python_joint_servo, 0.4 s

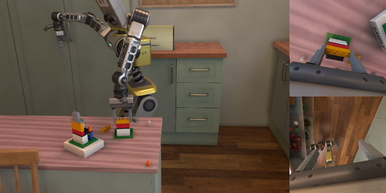R joints 137 63 -119 107 -67 98 -140, 389 -310 304, 0 0 -100, 0 -100 0, 110. L joints 0 134 -62 122 127 -25 55, 181 505 91, 0 0 -100, 96 -28 0, 62. Torso joints 386. Base. Camera 484 1821 725, -28 -89 -36, -95 31 -3
right.servo_j([2.397, 1.096, -2.074, 1.863, -1.163, 1.709, -2.438])
right.gripper.move(0.110)
left.servo_j([0.003, 2.343, -1.073, 2.133, 2.212, -0.445, 0.958])
left.gripper.move(0.062)
torso.move(0.386)
base.move(0.000, 0.000, 0.000)

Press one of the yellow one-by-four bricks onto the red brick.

right.servo_j([2.394, 1.085, -2.073, 1.859, -1.160, 1.708, -2.434])
left.servo_j([-0.044, 2.298, -1.062, 2.110, 2.186, -0.409, 0.982])
left.gripper.move(0.053)
